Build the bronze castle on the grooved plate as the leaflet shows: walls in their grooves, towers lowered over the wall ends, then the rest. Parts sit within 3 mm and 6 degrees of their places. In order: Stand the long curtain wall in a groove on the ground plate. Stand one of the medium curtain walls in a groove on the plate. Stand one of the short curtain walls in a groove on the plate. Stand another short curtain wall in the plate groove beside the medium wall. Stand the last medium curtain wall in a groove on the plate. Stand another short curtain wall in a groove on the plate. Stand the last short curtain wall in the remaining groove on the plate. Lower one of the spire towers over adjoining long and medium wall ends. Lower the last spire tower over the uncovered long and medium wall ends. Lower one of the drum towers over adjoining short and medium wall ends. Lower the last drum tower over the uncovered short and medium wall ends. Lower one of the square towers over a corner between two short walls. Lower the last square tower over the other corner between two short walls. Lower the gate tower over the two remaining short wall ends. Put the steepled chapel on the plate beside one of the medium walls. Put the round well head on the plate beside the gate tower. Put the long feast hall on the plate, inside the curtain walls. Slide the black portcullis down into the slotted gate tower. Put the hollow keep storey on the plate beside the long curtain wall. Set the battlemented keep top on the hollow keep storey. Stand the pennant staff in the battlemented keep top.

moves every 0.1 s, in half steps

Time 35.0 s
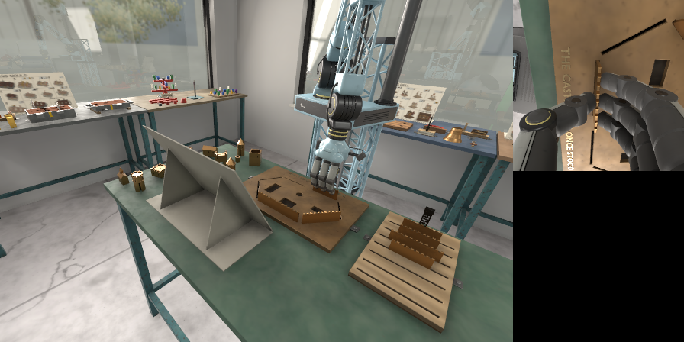C528 R561603427495600493433491426000t500486675i530509677m500508678r470508678e573421454

R500506500
R501504502
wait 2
Rt500505498i500497499m500496498r500497499
Rt500501500i500499500m500499500r500499500
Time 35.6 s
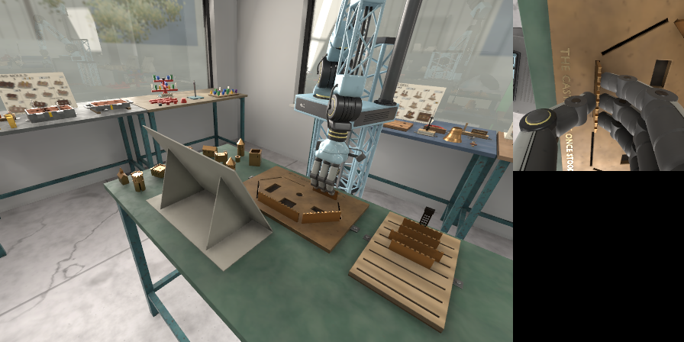C528 R562604428494600493433491426000t500486675i530509677m500508678r470508678e574422453

R500496500t500499500i500501500m500501500r500501500
R500492500
R500478500t500499500i500501500m500501500r500501500
R502462496i500502500m500501500r500502500
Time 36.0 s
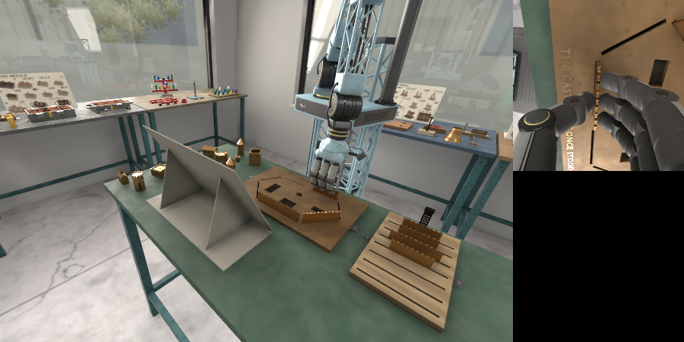C528 R562602427494600493433491426003t500484676i530511678m500510679r470510678e574420456

R512452474t500495500i500505500m500505500r500505500
R525454446t500492500i500509500m500511500r500511500
R537470423t500490500i500511501m500513500r500512500
R546486410t500493500e518512481
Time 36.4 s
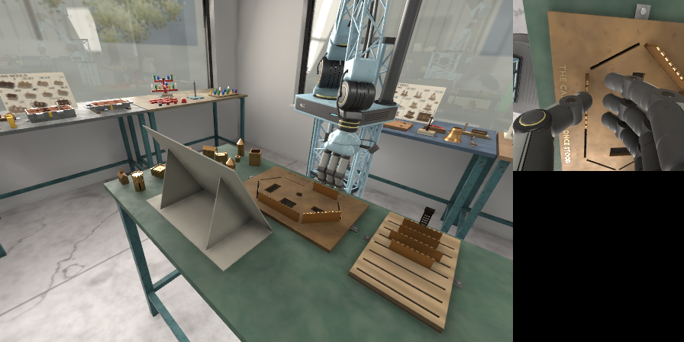C528 R566593417494600493433491427017t500478676i530518678m500518678r470518678e576415461

R548494406i500505500m500505500
R546496404502502499500t500499500
R546496404
R545496403
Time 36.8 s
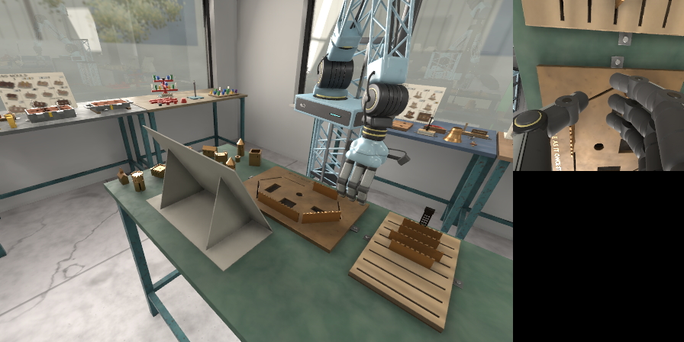C528 R577592396495600494432492427025t500474676i530523678m500523679r470523678e580420454

R548496406
R548494406
R546494404
R545496405
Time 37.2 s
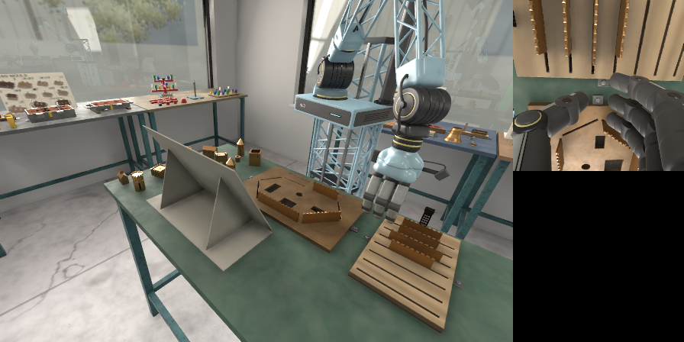C528 R587591375495600495432493427025t500474676i530523678m500523679r470523678e586427446

R546496407500500500500
R543498412
R533510434
R521524458
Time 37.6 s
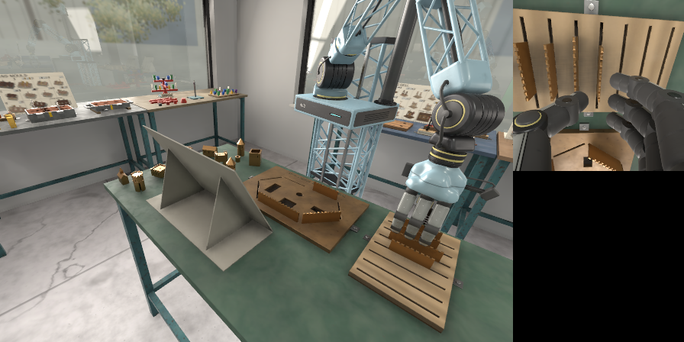C528 R596591357495600496432493427025t500474676i530523678m500523679r470523678e590436438

R509526479
R502520493
R500512500
hold
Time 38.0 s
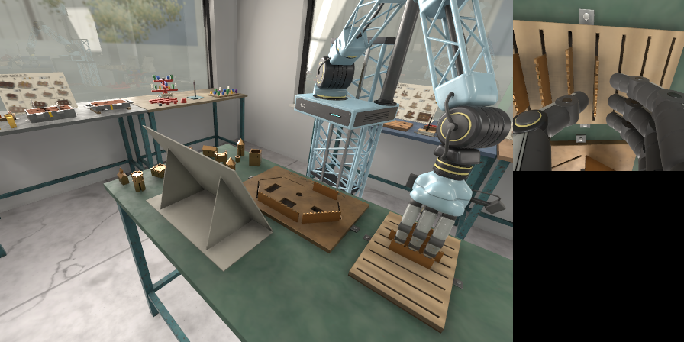C528 R597596354495600495432493427025t500474676i530523678m500523679r470523678e591440434

hold
R500500503
hold
hold
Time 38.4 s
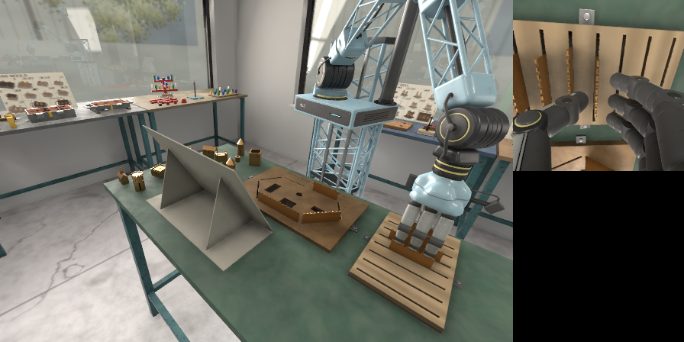C528 R597596355495600495432493427025t500474676i530523678m500523679r470523678e591440435

R500512500500502500500t500502500i500499501m500497500r500498500
R500526500t500506500i500496501m500494500r500495500
R500534500i500495500
R498532501t500506500i500494500m500494500r500495500
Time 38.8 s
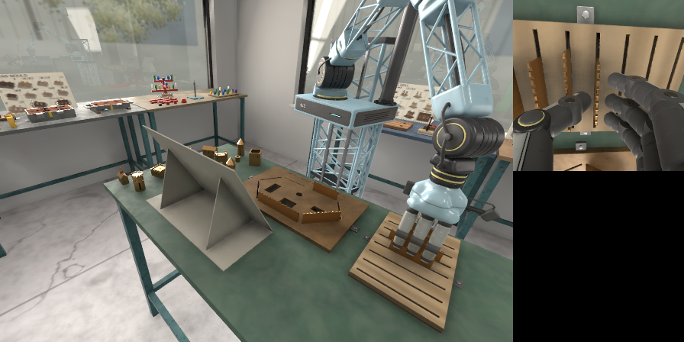C528 R597602355495600495431493428016t500479676i530519678m500518679r470519678e592443432

R500522503t500506500i500494500m500494500r500495500
R501514502t500506500i500494500m500494500r500495500
Rt500506500i500494500m500494500r500495500
Rt500506500i500494500m500494500r500495500
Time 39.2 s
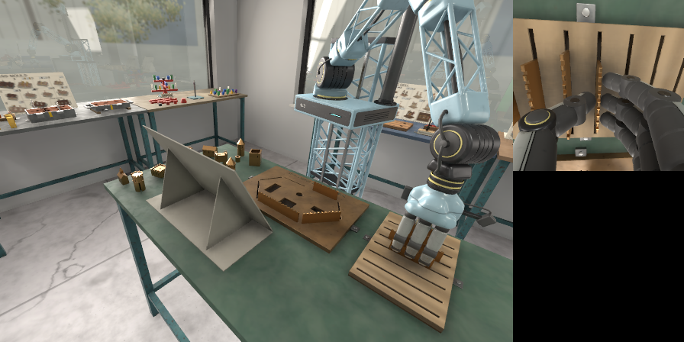C528 R597604355495600495431493428003t500485676i530513679m500512679r470513678e592445431

Rt500506500i500494500m500494500r500495500
Rt500501500i500495500m500498499r500495500
Rt500503499i500498499m500497499r500499500
Rt500508496i500496497m500494497r500497498
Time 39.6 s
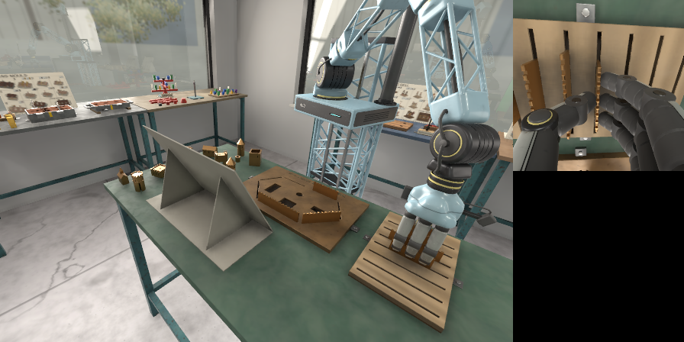C528 R597604355495600495431493428001t500486677i530510679m500510679r470511679e592445431

Rt500513494i500494497m500492497r500496498
Rt500514493r500494497
Rm500492497
Rt500513494i500493497
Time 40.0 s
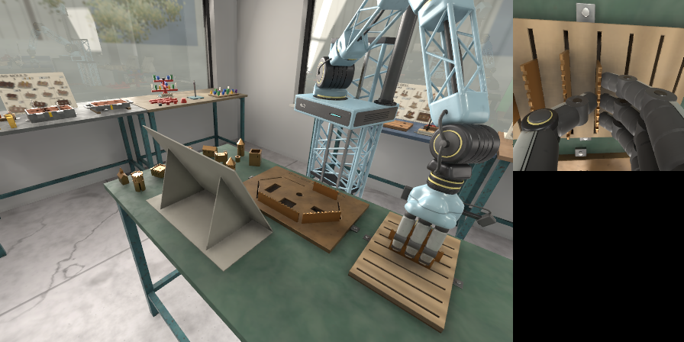C528 R597604355495600495431493428000t500488676i530510678m500510679r470510678e592445431

hold
hold
R498478501
R497458505500502500500
R484450527502516499500
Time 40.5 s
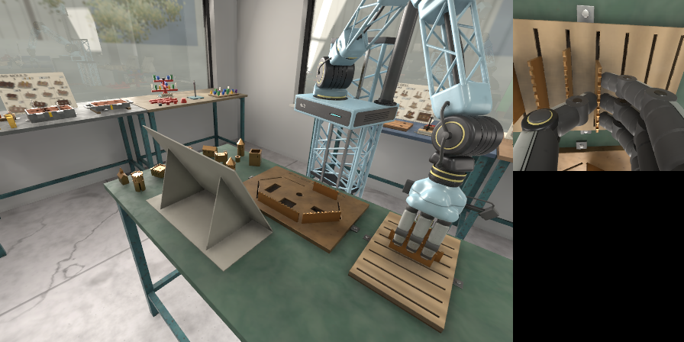C528 R597599356495600495430493429000t500488676i530509678m500510679r470510678e592443433

R469456553502532499500
R458472574500544500500
R454488585500550500500
R450496589501552502500
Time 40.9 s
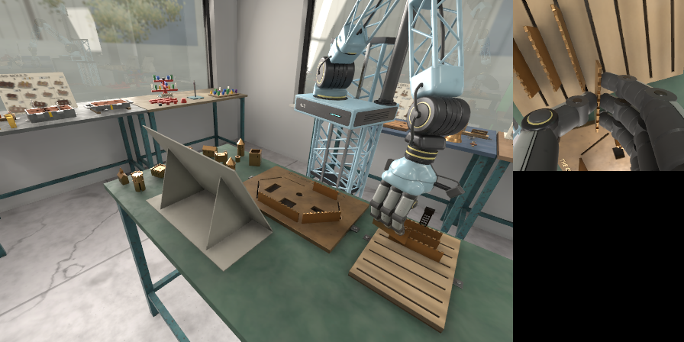C528 R589594370494600496413493452000t500488676i530509678m500510679r470510678e592432441

R449498587503552500500
R450498589501552502500
R450498589501552502500
R451498587501552502500
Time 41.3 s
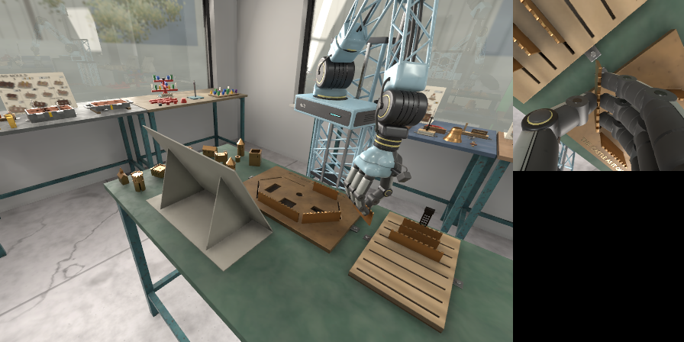C528 R578594389493600499401493490000t500488676i530509678m500510679r470510678e593426448

R452500585501552504500
R460510569501542504500
R472522551501528502500
R483526526501516502500
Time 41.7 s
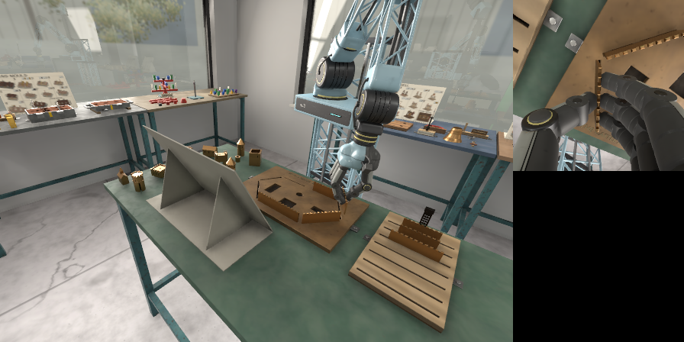C528 R570596404492600501403492521000t500488676i530509678m500510679r470510678e593423451

R494524508
R503514500
R502506499
hold
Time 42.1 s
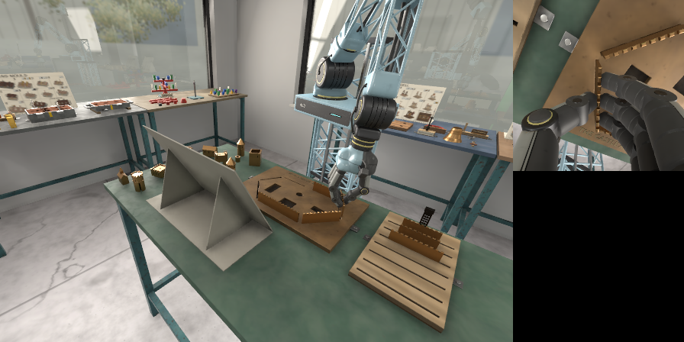C528 R569600405491600502403491523000t500488676i530509678m500510679r470510678e593426448

hold
hold
R498500501
R500504503
R500506503
